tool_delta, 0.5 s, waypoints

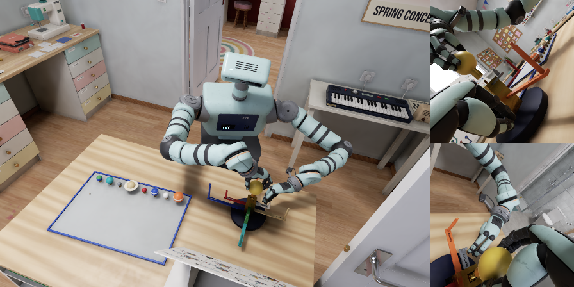R 190 713 578, -1 100 1, 98 1 18, 42, tips 11 12 104, 20 67 105, 5 67 105. L 255 843 610, -49 84 -24, 75 55 37, 0, tips 12 -35 104, 20 -42 105, 5 -42 105. Base. Camera 888, 4 67 74, 100 -7 0

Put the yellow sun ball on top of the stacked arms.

R499499497499499501485t503520496i499490499m500490498 L500500500500500500501t501497499i499502500m500502500 B500501501
